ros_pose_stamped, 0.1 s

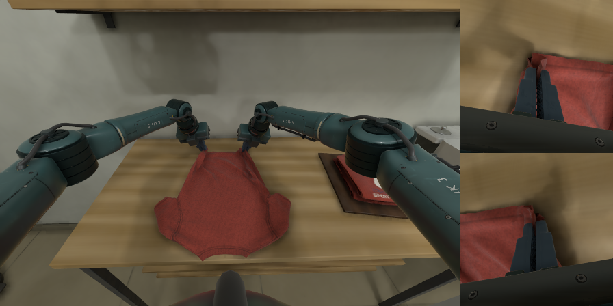R 689 -61 846, 33 25 -91, 11 -97 -22, 3. L 688 112 852, 34 -21 -92, -4 -98 21, 4. Base. Head 0 38. Camera 116 0 1270, 79 0 -62, 0 -100 0
right_pose: {position: {x: 0.6887, y: -0.0609, z: 0.8465}, orientation: {x: -0.977, y: -0.034, z: -0.172, w: 0.120}}
right_gripper: {position: 0.0028}
left_pose: {position: {x: 0.6880, y: 0.1116, z: 0.8523}, orientation: {x: 0.979, y: -0.002, z: 0.173, w: 0.109}}
left_gripper: {position: 0.0039}
base: {forward: 0.0000, left: 0.0000, turn_left: 0.000}
head: {pan: 0.002, tilt: 0.662}

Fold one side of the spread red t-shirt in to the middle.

right_pose: {position: {x: 0.6882, y: -0.0477, z: 0.8412}, orientation: {x: -0.973, y: -0.038, z: -0.172, w: 0.149}}
right_gripper: {position: 0.0000}
left_pose: {position: {x: 0.6877, y: 0.0987, z: 0.8465}, orientation: {x: 0.975, y: -0.008, z: 0.172, w: 0.138}}
left_gripper: {position: 0.0062}
base: {forward: 0.0001, left: 0.0000, turn_left: 0.000}
